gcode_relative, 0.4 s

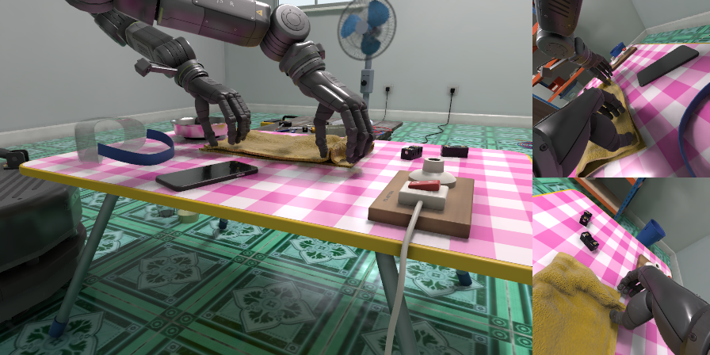R 766 -349 354, 0 -1 -100, 68 -73 0, 41, tips 15 19 124, 21 75 125, 4 74 125, -13 74 122, -27 77 109. L 590 -178 356, 15 -20 -97, -58 78 -25, 40, tips 15 -19 124, 21 -74 125, 4 -74 125, -13 -74 122, -28 -77 109. Camera 479 -911 492, 25 92 -28, 96 -27 -1

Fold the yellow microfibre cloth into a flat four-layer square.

T1 G91 G1 X3.6 Y-3.5 Z0.7 A0.0 B0.0 C0.0 S40.7
T2 G91 G1 X0.0 Y0.0 Z0.0 A0.0 B0.0 C0.0 S42.8
